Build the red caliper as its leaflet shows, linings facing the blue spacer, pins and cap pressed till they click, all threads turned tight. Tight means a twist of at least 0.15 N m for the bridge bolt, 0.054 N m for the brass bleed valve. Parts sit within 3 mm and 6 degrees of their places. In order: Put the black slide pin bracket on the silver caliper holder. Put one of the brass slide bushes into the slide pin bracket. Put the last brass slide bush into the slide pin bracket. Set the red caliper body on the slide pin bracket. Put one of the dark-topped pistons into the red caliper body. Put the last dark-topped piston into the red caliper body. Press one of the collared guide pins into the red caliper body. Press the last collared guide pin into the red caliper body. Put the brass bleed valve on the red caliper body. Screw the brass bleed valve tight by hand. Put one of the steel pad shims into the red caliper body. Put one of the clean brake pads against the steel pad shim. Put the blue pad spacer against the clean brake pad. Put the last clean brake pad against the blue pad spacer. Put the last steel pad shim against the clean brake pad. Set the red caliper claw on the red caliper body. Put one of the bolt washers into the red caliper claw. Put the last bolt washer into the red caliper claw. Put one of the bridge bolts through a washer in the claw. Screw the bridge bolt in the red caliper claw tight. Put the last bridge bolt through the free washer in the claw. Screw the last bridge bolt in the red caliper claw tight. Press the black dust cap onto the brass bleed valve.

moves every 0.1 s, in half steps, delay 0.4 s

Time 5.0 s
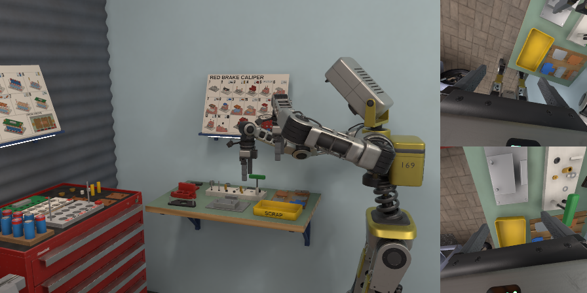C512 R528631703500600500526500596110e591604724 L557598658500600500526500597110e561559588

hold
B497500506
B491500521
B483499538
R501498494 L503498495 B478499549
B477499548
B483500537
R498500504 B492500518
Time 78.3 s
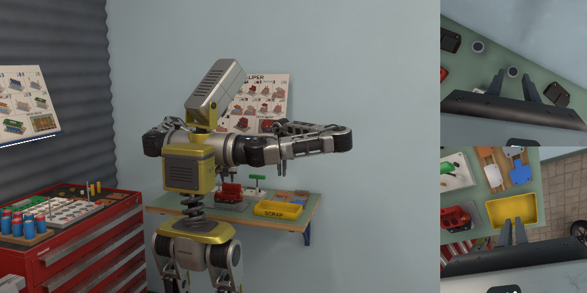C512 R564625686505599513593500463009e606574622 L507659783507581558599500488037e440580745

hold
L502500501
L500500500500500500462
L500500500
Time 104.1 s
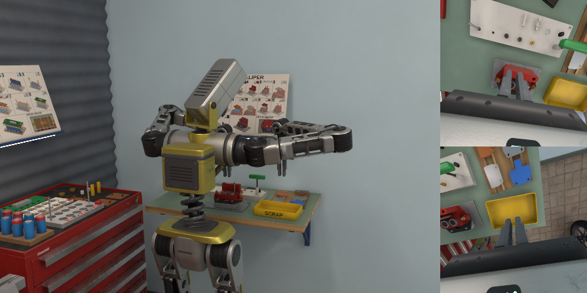C512 R564625686505599513593500463009e606574622 L505636728506599513593499463010e435565743

L464514549
L479514530e481504497
L490510515e492498498
L497504505
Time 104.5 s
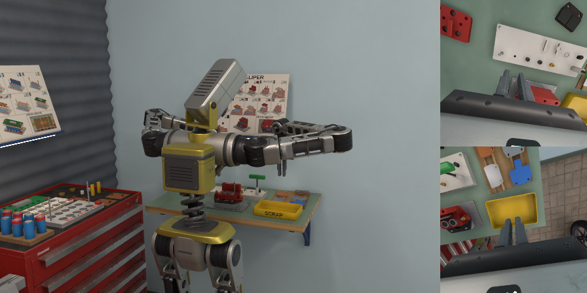C512 R564625686505599513593500463009e606574622 L490641748505599513593500463018e416571743

hold
hold
L500500500
hold
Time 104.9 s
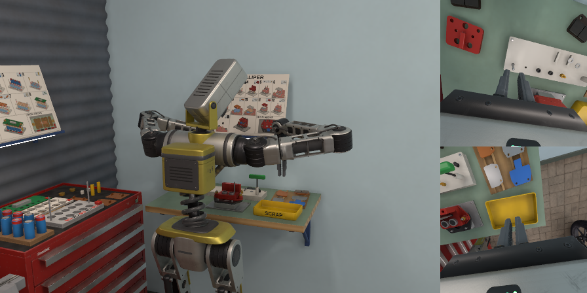C512 R564625686505599513593500463009e606574622 L486643754505599513593500463018e414571742

hold
L501512503
L500526504
L502532505
L503528504
L501524503
L502520501
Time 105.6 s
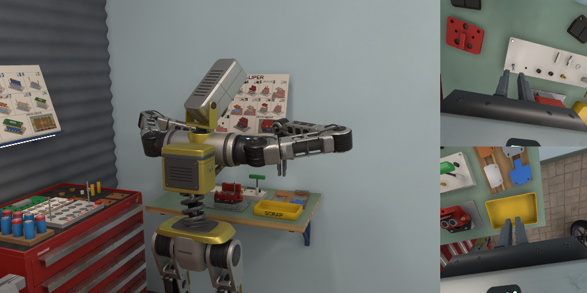C512 R564625686505599513593500463009e606574622 L486645754505599513593500463018e414572742

L502512501
hold
L499502502
L500500500500500500482
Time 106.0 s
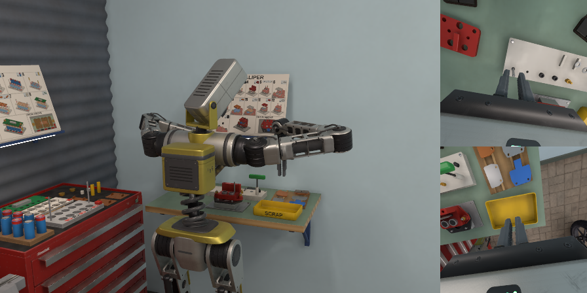C512 R564625686505599513593500463009e606574622 L487651755505599513593500463018e415575743

L500500500
hold
hold
hold
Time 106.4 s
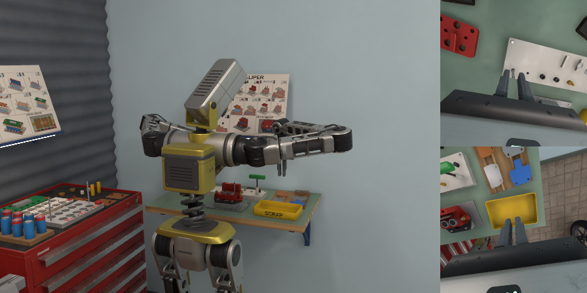C512 R564625686505599513593500463009e606574622 L487652755505599513593500463013e416575743

hold
L500488500
L501474498
L502470492
L504474480
L509478455498502499500
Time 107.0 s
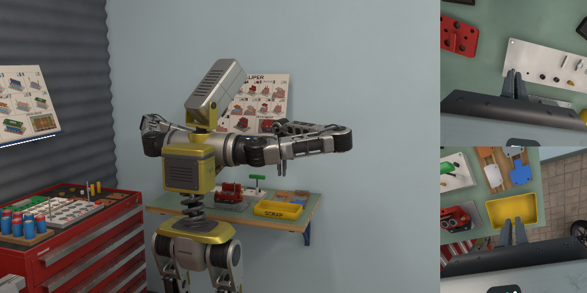C512 R564625686505599513593500463009e606574622 L487652755505599513593500463004e416575743

L511478431497502501500
L514474412e521476500
L517468402496500503500e530470500
L521464402e541470500
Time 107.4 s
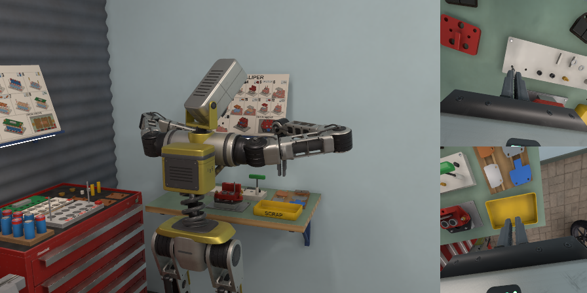C512 R564625686505599513593500463009e606574622 L488646752505599513593500463004e415572743

L532466408e555472500
L548476428e571476500
L559490450501500498500
L551504473
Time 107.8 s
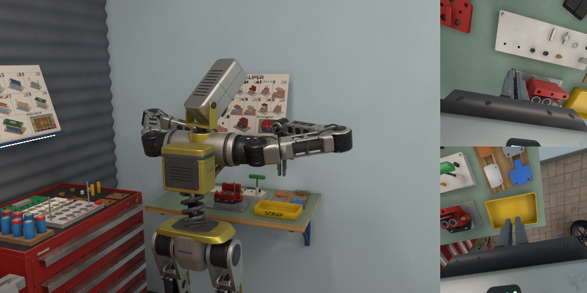C512 R564625686505599513593500463009e606574622 L491640733504599511593500462004e421567743

L534514491502500496500
L516512500
hold
hold
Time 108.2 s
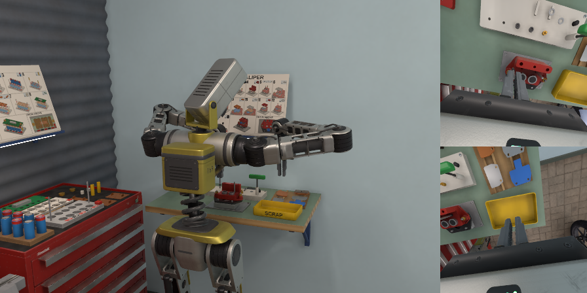C512 R564625686505599513593500463009e606574622 L501636719504599512593501462004e436564742

L500500500
hold
hold
hold
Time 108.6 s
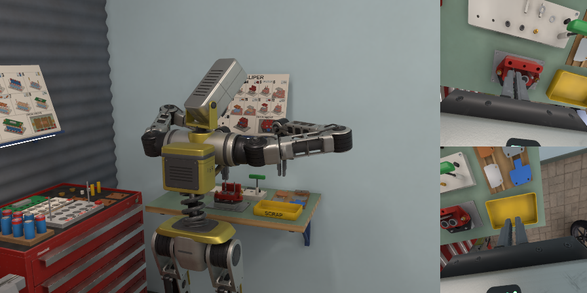C512 R564625686505599513593500463009e606574622 L504637719505599512593500462004e438565742

L500502500
L500506500502500501500
L500508500
L500508500
L500508500
L500510500
L500508500
hold
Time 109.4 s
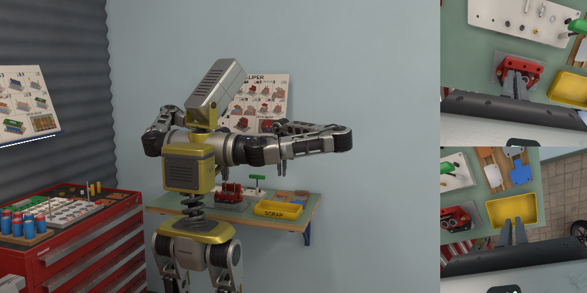C512 R564625686505599513593500463009e606574622 L504639719505599513593500462004e439565742

hold
L500504500
L500508500
L500510500
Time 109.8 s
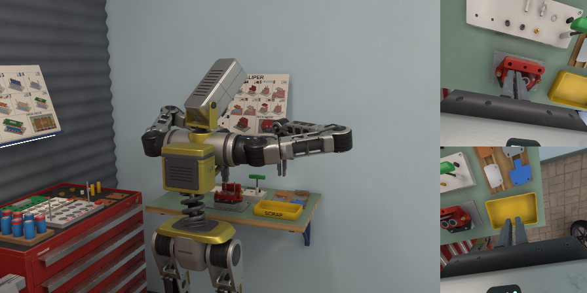C512 R564625686505599513593500463009e606574622 L504640719505599513593500462004e439566743

L500514500
L500518500
L500516500
L500520500
L499524502
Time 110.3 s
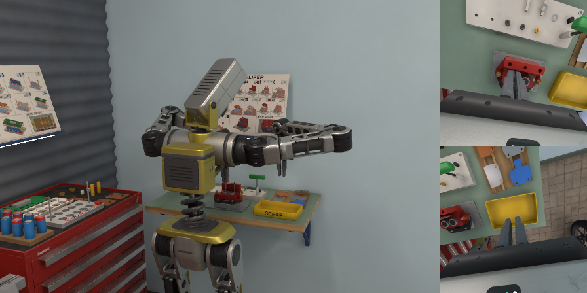C512 R564625686505599513593500463009e606574622 L504641719505599513593500462004e439566743

L499524502
hold
hold
L498506499
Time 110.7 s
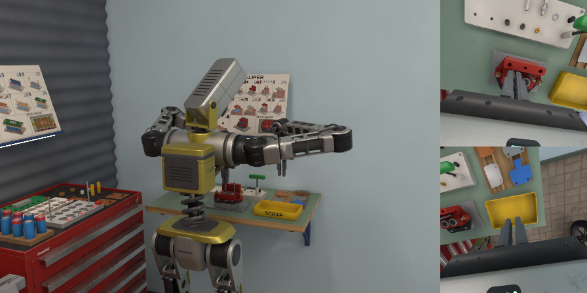C512 R564625686505599513593500463009e606574622 L504643719505599514593500462004e440567743

L498498499
L498494499
hold
hold
hold
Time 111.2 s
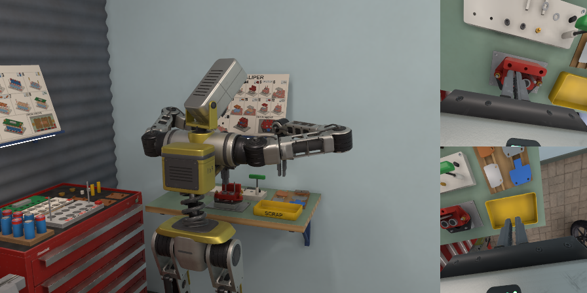C512 R564625686505599513593500463009e606574622 L504643719505599513593500462004e440567743

L500498500
L500502500500500500510
L500502500500500500506
L500500500
L500488500
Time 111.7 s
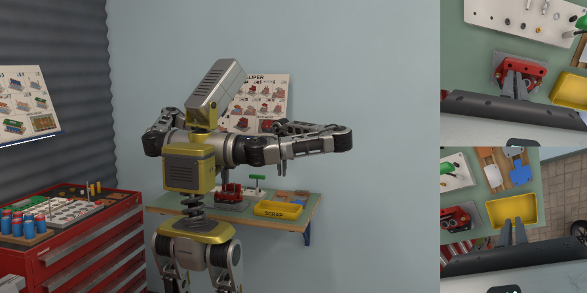C512 R564625686505599513593500463009e606574622 L504643719505599513593500462004e439567743

L500474500
L503468506500492500500
L506474515497482501500
L513484526495466502500
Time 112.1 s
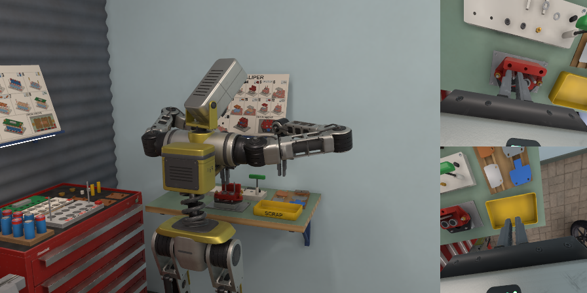C512 R564625686505599513593500463009e606574622 L504642719505599513593500462010e439567743

L519494533492452502500e514494496
L521504532490440501500e517502498
L522508530488432500509e513508500
L521514525489430499500
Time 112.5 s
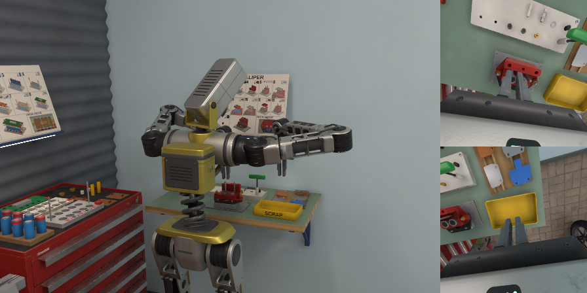C512 R564625686505599513593500463009e606574622 L505637721504599512596500471010e439565742

L519516519490430497500
L518518517491432495500
L519520515494432494500
L520524513494430494500
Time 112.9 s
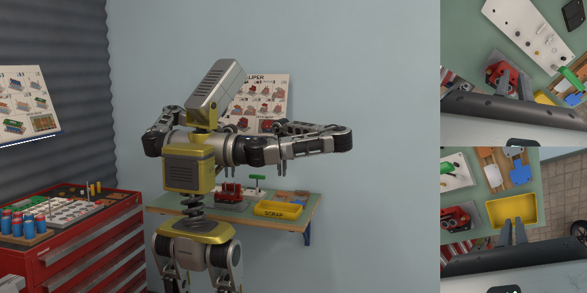C512 R564625686505599513593500463009e606574622 L510638728499600504597500522019e442566742

L520524513496430495500
L522526514497430496500
L522528514499430497500
L521528516499430497500e520506497
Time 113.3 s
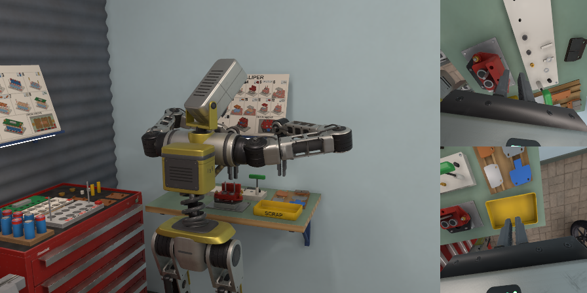C512 R564625686505599513593500463009e606574622 L514642732502600498574500567019e444570743

L523528517500430500500
L523530521503436504500
L523530521502446505500
L517526519502460505500
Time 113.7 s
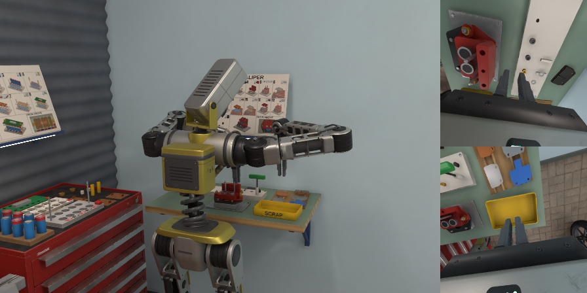C512 R564625686505599513593500463009e606574622 L519648735505600498531500595019e447572743

L511520513500476504500
L505512507501488503500
hold
L501500503500500500500
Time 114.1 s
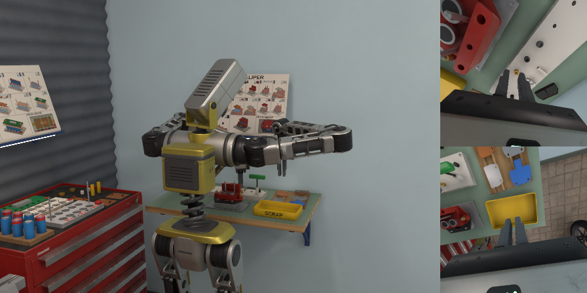C512 R564625686505599513593500463009e606574622 L523653739502600500494500600019e453574741

hold
L500500500
hold
hold
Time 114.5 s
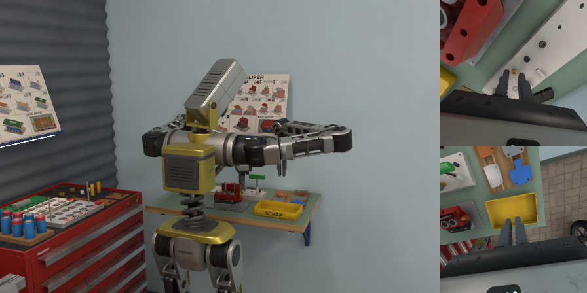C512 R564625686505599513593500463009e606574622 L524655740500600500486500599019e456576741

hold
L500510500
L500520500
L500526500
L500524500
L500516500
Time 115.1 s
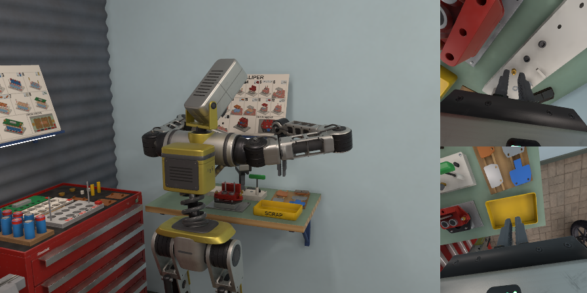C512 R564625686505599513593500463009e606574622 L524656740500600500486500599019e456576741

L500506500
hold
L500500500500500500481
L500500500
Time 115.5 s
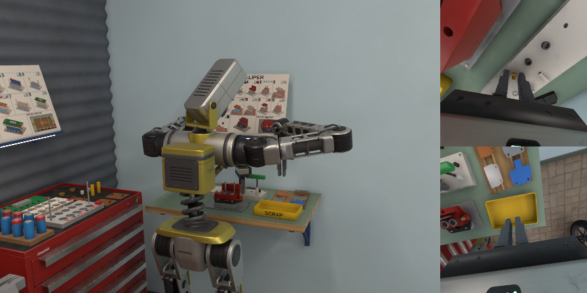C512 R564625686505599513593500463009e606574622 L524661740500600500486500599019e457579741

hold
hold
hold
hold
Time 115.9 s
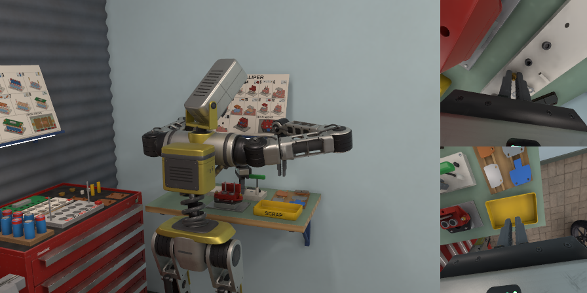C512 R564625686505599513593500463009e606574622 L524661740500600500486500599009e457579741

L500488500
L498476499500498500500
L489472487501490498500
L480474473501478498500
L473464465500462500500
L472450464499448502500e476452498
L472436464498438504500e476442494
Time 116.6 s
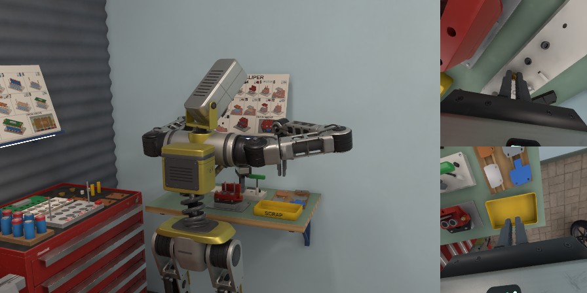C512 R564625686505599513593500463009e606574622 L524659740500600500485500599009e456578741

L472430464498436504500
L473442458497442501500
L472462455497450501500
L479486463500466500500
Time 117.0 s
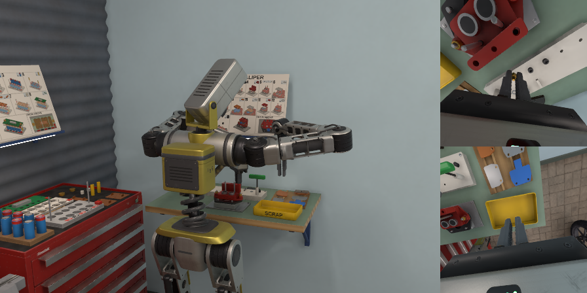C512 R564625686505599513593500463009e606574622 L518649732501600501455500589009e450567741

L487502474500480500500
L493508487500492500500
hold
L500500500
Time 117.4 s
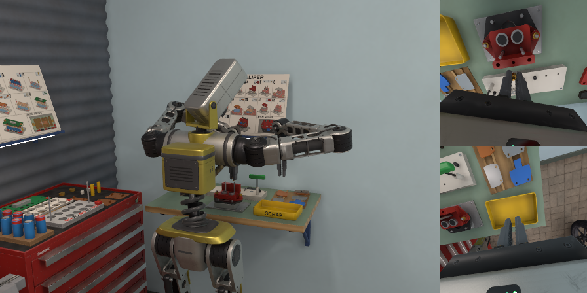C512 R564625686505599513593500463009e606574622 L513639725500600499426500567009e446560740

hold
hold
hold
hold
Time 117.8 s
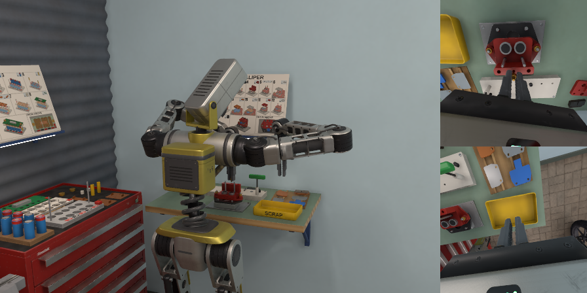C512 R564625686505599513593500463009e606574622 L511639721500600500421500561009e446559739

L500502500
L498506499
L498510499
L498510499
L500508500
L500508500
L500508500
L500508500
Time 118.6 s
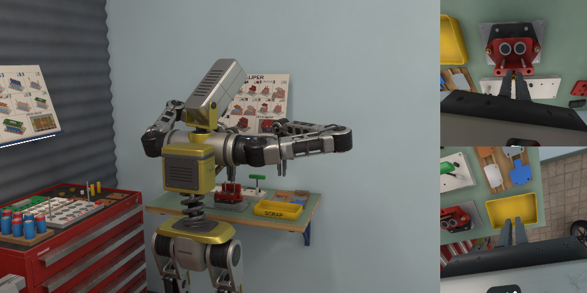C512 R564625686505599513593500463009e606574622 L511641721500600500421500561009e446559739

L500506500
hold
hold
L502504501500546500500
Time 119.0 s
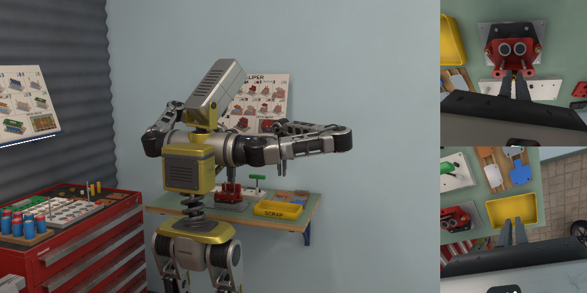C512 R564625686505599513593500463009e606574622 L511642721500600500420500561009e446560740

L502502501500592500500
L502502501500614500500e497514505
L502502501500616500500
L502502501500616500500
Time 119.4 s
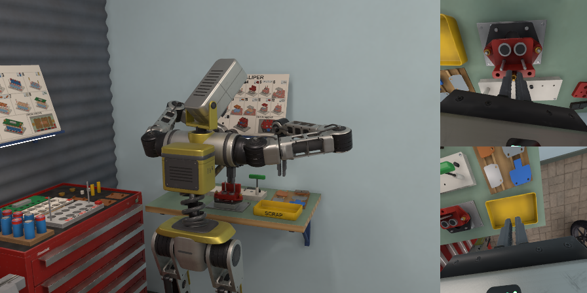C512 R564625686505599513593500463009e606574622 L511642721500600500428500570009e446561740

L502502501498614499500
L502502501498614499500
L502502501500616500500e498512504
L502502501500616500500
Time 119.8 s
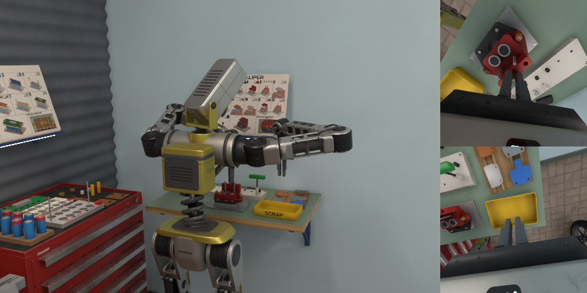C512 R564625686505599513593500463009e606574622 L511642721500600500503500600009e445564741

L502502501500616500500
L502502501500614500500
L502502501500614500500e498512504
L502502501500614500500
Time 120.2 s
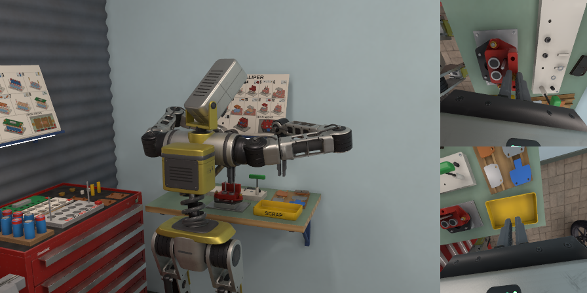C512 R564625686505599513593500463009e606574622 L511642721500600500576500565009e445567742

L502502501500616500500
L502502501500616500500
L502502501500616500500e499508502
L502502501500614500500
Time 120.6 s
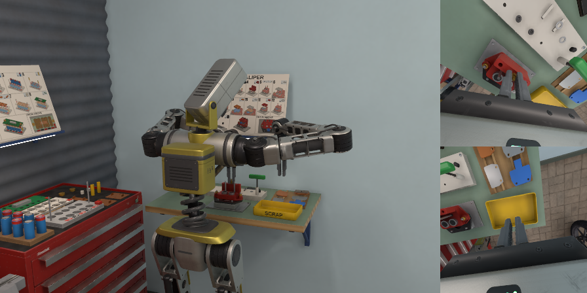C512 R564625686505599513593500463009e606574622 L511642721500600500600500497009e444570743

L502502501500614500500
L502502501500616500500
L502502501500608500500e500502500
L502502501500568500500
